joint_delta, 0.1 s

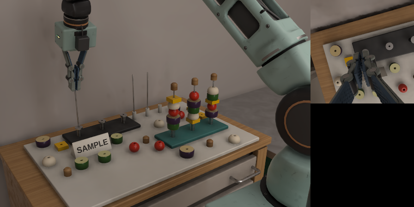R joints -14 42 1 67 -5 56 14, 687 161 195, 25 1 -97, 6 -100 0, 3. Torso joints 435. Base. Camera -242 476 517, 78 -50 -37, -54 -84 0

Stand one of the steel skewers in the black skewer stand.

R500503500505500492500498 B500500500
